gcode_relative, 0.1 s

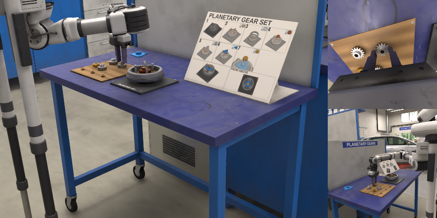R 645 110 44, 1 0 -100, 8 -100 0, 35. Base. Camera -322 -1540 549, 54 75 -37, 80 -60 -4

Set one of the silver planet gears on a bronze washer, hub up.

G4 P0
